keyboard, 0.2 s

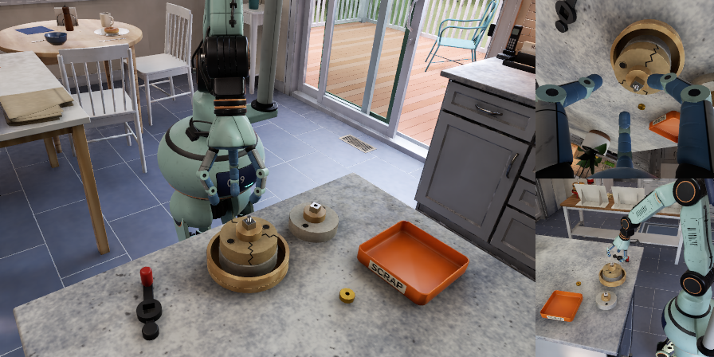R -42 446 644, 7 93 -36, 84 14 52, 66, tips 0 -41 146, 35 21 146, -35 20 146. Base. Camera 617, 3 53 84, 100 -5 0

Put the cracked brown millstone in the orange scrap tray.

> d18 r1 w17 k2 q1
